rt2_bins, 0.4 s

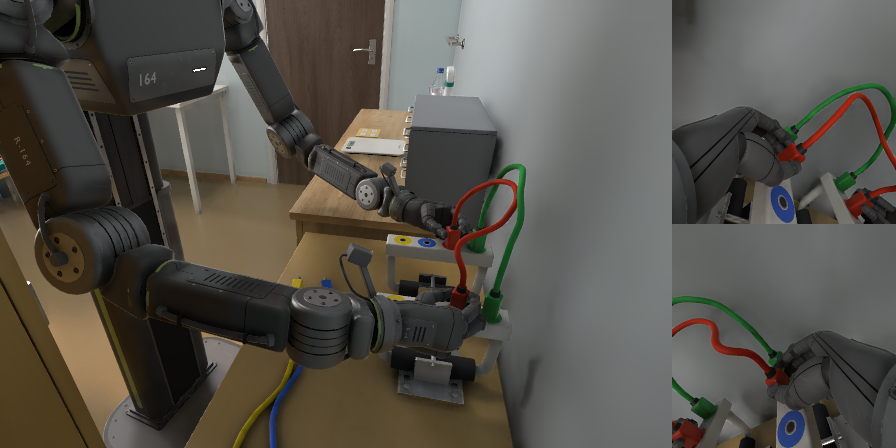R 632 -93 913, 22 94 -24, 97 -23 0, 15, tips 15 25 104, 21 52 105, 5 53 105, -9 36 47, -19 35 43. L 597 84 910, 48 -87 -7, -87 -49 0, 15, tips 15 -25 104, 21 -52 105, 6 -53 105, -8 -36 47, -18 -35 43. Base. Camera 639 -521 1246, -34 80 -49, 92 40 0

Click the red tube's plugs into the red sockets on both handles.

0 128 128 126 128 128 128 190 128 118 130 129 135 129 128 133 129 128 128 128 128 128 128 127 128 126 128 128 128 190 127 139 129 130 121 128 128 123 128 128 128 128 128 128 128 128 128 128
